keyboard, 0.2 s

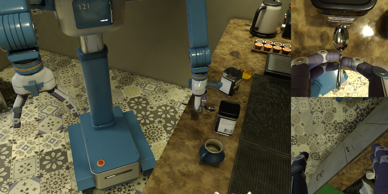R -262 443 466, 0 100 0, 94 0 34, 126, tips 0 -75 146, 12 74 147, -12 74 147. L 219 665 747, 13 99 -5, -36 0 -93, 2, tips 0 11 129, 12 -8 131, -12 -8 131. Camera 1547, 0 63 78, 100 0 0

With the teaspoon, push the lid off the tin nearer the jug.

L> d6 f1 s3 x2
